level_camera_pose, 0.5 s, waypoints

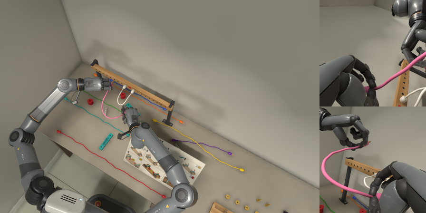R -117 1197 559, -47 75 47, 9 -49 87, 0, tips 17 37 108, 24 50 108, 6 45 63, -14 43 56. L -184 1095 659, 67 63 39, -73 64 23, 0, tips 17 -38 107, 24 -51 108, 6 -45 63, -14 -43 56. Base. Camera 1465, 6 89 45, 100 -7 0
R471799390453575547509451587000t500500500i500500500m500500500r500500500 L454774415567563539427564523000t500500500i500500500m500500500r500500500 B500500500

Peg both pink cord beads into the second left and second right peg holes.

R481796406477581554470441575000t502514492i499488491m500500501 L458790423557579523418556510000t501494497i500505497m500500501
